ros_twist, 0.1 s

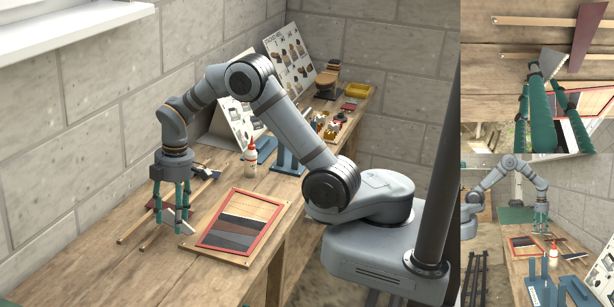R 562 105 54, 0 4 -100, 69 -72 -3, 64. Base. Camera -41 1135 855, 36 -82 -45, -91 -41 3

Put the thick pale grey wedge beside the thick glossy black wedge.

twist: {linear: {x: -0.146, y: -0.178, z: -0.004}, angular: {x: 0.05, y: 0.08, z: 0.41}}
gripper: {position: 0.059}
cmd_vel: {linear: {x: 0.000, y: 0.000}, angular: {z: 0.00}}
